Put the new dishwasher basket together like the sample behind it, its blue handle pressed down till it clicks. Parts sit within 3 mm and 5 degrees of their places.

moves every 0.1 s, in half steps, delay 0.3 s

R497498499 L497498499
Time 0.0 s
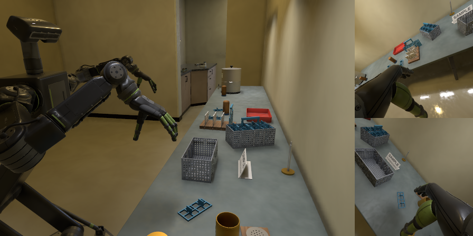C516 R481564424500600500600500507096t515488623i521606624m504606625r487607622l472604602e405553378 L448564624501600500400501494096t515512623i521394624m504394625r487393622l472396602e350535631

hold
Li501500500r500511501l500502501
Li502500500m501500500r500542494l502524507
Li502500500m502500500r502563467l506554496
Lr503549448l507560468
Ll505537455
Lr501503481l501510466
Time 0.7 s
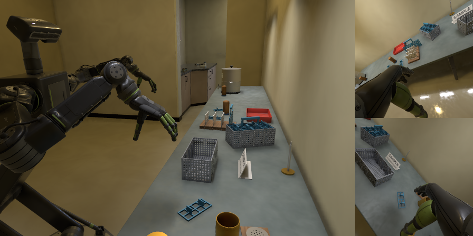C516 R481564424500600500600500507096t515488623i521606624m504606625r487607622l472604602e406553378 L448564624501600500400501494096t515512623i523395624m505394625r487425619l473412608e350535631

Ll500500486
Lr500500498l500498495
Lr500499496l500499497
Ri501500500r500489501l500498501
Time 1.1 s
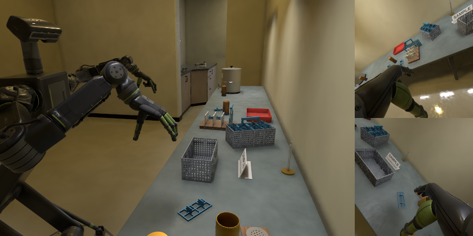C516 R481564424500600500600500507096t515488623i521606624m504606625r487607622l472604602e406553378 L448564624501600500400501494096t515512623i523394624m506394625r490460571l479462564e350535631

Ri502500500m501500500r500458494l502476507 Lr500500498
Ri502500500m502500500r502437467l506446496 Lr500500499
Rm502500500r503451448l507440468
Rl505463455
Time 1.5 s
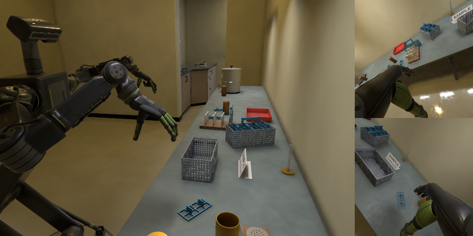C516 R481564424500600500600500507096t515488623i522605624m504606625r487599622l472602604e406553378 L448564624501600500400501494096t515512623i523394624m506394625r490460567l478461560e350535631

Rl501490466
Rl500500486
Rt500501500i500499500m500499500r500500495l500501494 Lt500499500i500501500m500501500
R499496498t500512501i500485501m500488500 L499494498t500488501i500515501m500512500
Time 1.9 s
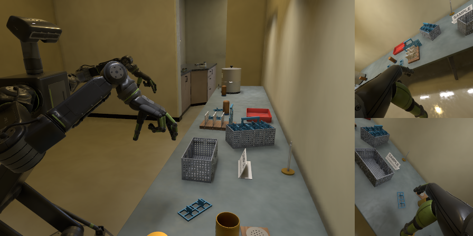C516 R481564424500600500600500507096t515488623i523606624m506606625r490540572l479537569e406553378 L448564624501600500400501494096t515512623i523394624m506394625r490460566l478461560e350535631

R499494498 L499492498
R497494499t500514501i501487500m500488500 L497492499t500486501i501513500m500512500
Rt500512500i501489500m500488500 Lt500489500i501511500m500512500
Rt500513500i500488500m500488500 Lt500488500i500512500m500512500
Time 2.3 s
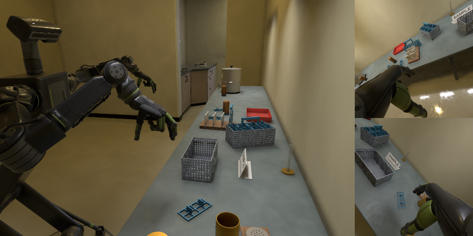C516 R481564424500600500600500507087t515495624i523596626m506599625r490540567l479539560e406553378 L448564624501600500400501494087t515505624i523404626m506401625r490460566l478461560e350536631

Rt500512500i500488500m500488500 Lt500488500i500512500m500512500
Rt500511500i500488500m500488500 Lt500488500i500512500m500512500
Rt500510500i500488500m500488500 Lt500490500i500512500m500512500
Rt500509500i500495500m500488500 Lt500491500i500505500m501512500
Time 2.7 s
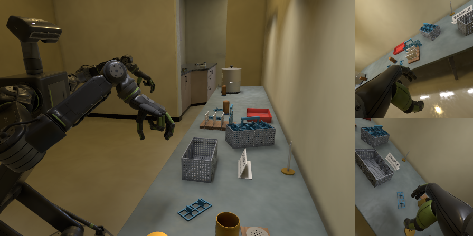C516 R481564424500600500600500507056t515511624i524580625m506584625r490540566l479539560e406552378 L448563624501600500400501494057t515490624i524420625m506416625r490460566l478461560e350536631

R496496498t500508500i500496500m500495500 L496496498t500492500i500504500m501505500
Rt500503500i500498500m500496500 Lt500497500i500502500m500504500
Rt500499500i500499500m500499500 L496496498i500501500m500501500
Rt500504499i499497499m500496499r500501499l500500499 Lt500496499i500503499m500504499r500500499l501500499
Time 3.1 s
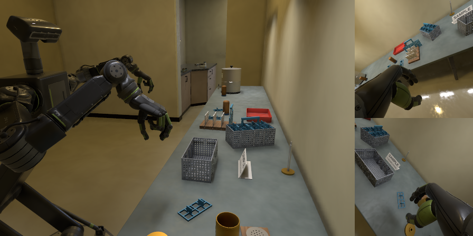C516 R481564424500600500600500507031t515523625i524569625m506569626r490540566l479539560e406552378 L448563624501600500400501494031t515477625i524431625m506431626r490460566l478461560e350536631

Rt500501500i500499500m500499500r500501500l501500500 Lt500499500i500501500m500501500r500500499
Rt500507499i500497500m500497499r500500499l500500499 L499498498t500493499i499503500m500503499
Rt501512497i500495499m500495498r500500497l501500497 L502502492t500499500i500499500m500499500r500500501
Rt500499500i500501500m500501500r500500501l500500501 L510510478499504503500i500499500
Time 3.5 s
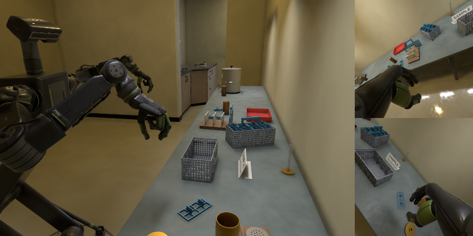C516 R481563424500600500600500507024t515526624i523566625m506566625r490540566l478539559e406552378 L447563624501600500400501494024t515473624i524434625m507435625r490460566l479461560e350535631

Rt500495501r500500501l500500501 L519522458500508504500t500502500
L529534439500510504500
L537540420500512504500
L539540405500514504500
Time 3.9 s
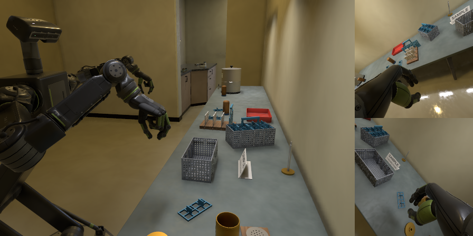C516 R481563424500600500600500507017t515532623i524564625m506564624r490540565l479539559e406552378 L449565621500600499400499496023t515472624i524434625m507434625r490460566l479461559e352537631

L539536393499516503500
R496498498 L536532388501514502500
L532526386502514499500e580558467
L525516390501512497500e574560461
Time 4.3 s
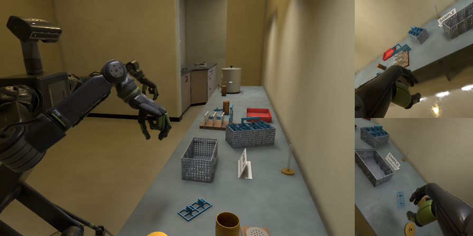C516 R481563424500600500600500507024t515527624i524566625m506566625r490540566l479539559e406552378 L457574602496600500400496506024t515472624i524434625m507434625r490460566l479461559e365547630

L520510400500510496500e565548461
L514502417499508494500e551534465
L507498438e540528469
L503498461499502498500
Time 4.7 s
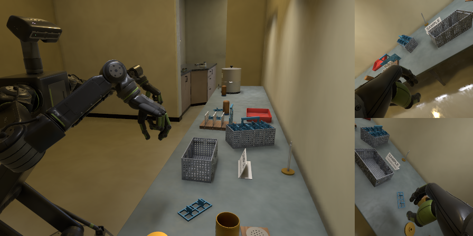C516 R481563423500600500600500507024t515527624i524566625m506566625r490540566l479539559e405552378 L464579578497600501401497515024t515472624i524434625m507434625r490460566l479461559e382559623

L500500481499502498500
hold
hold
hold
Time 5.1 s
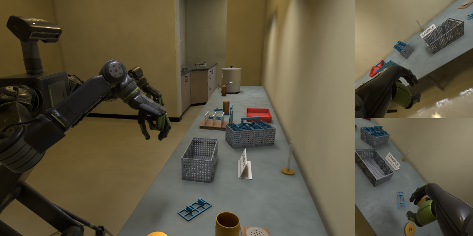C516 R481563423500600500600500507024t515527624i524566625m506566625r490540566l479539559e405552378 L466579566499600500402499518024t515472624i524434625m507434625r490460566l479461559e391565616

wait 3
L498498504
hold
L498498501
hold
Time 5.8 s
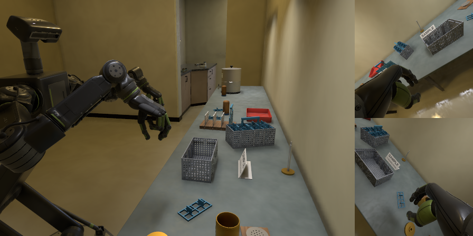C516 R481563423500600500600500507024t515527624i524566625m506566625r490540566l479539559e405552378 L467579566500600500402500519024t515472624i524434625m507434625r490460566l479461559e391565616

hold
R499498505502500499500
R499500514507500500500
R501502525513498502500
R502504538518498503500e509502507
R501504553524496505500e512500509
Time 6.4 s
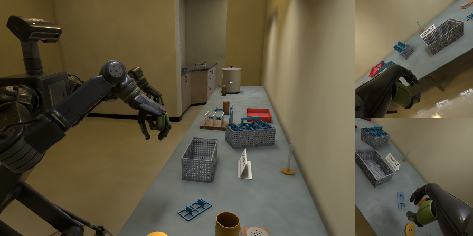C516 R481563424500600501600500507024t515527624i524566625m506566625r490540566l479539559e405552378 L467579566500600500402500519024t515472624i524434625m507434625r490460566l479461559e391565616

R499502566529496506500e512500509
R497502578536498509500e518504515
R495498589543498514500e519506517
R493494597548498518500e519506517
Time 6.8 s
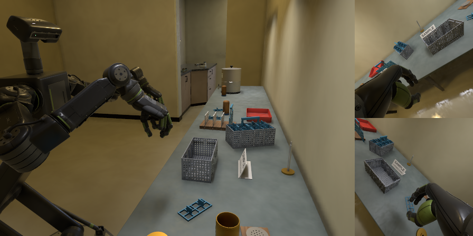C516 R481565434496599517600502510024t515527624i524566625m506566625r490540566l479539559e407553379 L467579566500600500402500519024t515472624i524434625m507434625r490460566l479461559e391565616

R489488604553500522500e520506518
R485480611558502528500e522508522
R483470612563504535500e523508523
R482462611565506543500e524508525
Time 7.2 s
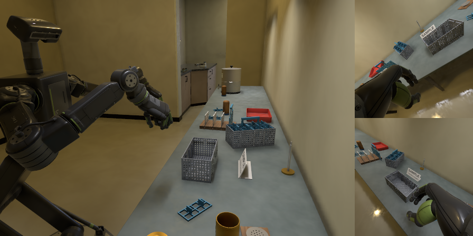C516 R480564452487589543599509512024t515527624i524566625m506566625r490540566l479539559e411554382 L467579566500600500402500519024t515472624i524434625m507434625r490460566l479461559e391565616

R484452610567508551500e526506529
R487444603567510558500e528506532
R494438596568512567500e527508533
R504436589566514577500e529506537
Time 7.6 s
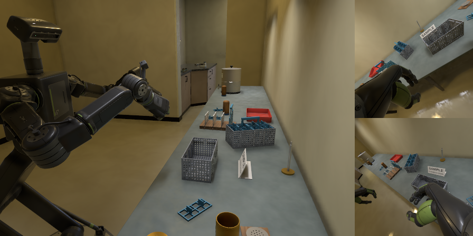C516 R476556482467548581593532519024t515527624i524566625m506566625r490540566l479539559e416555387 L467579566500600500402500519024t515472624i524434625m507434625r490460566l479461559e391565616

R516436579566514584500e528506539
R529444569564514592500e526506540
R544454558561516599500e527502542
R556468551558518605500e526502545
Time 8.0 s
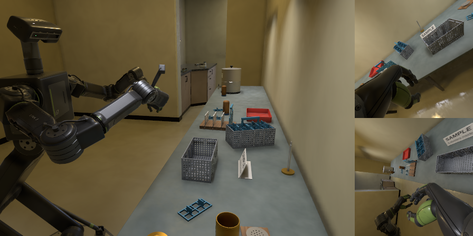C516 R476540503467484593569563536024t515527624i524566625m506566625r490540566l479539559e423556395 L467579566500600500402500519024t515472624i524434625m507434625r490460566l479461559e391565616

R566484545556518614500e526494545
R574500538554518619500
R572518532552520623500
R565530524550520619500
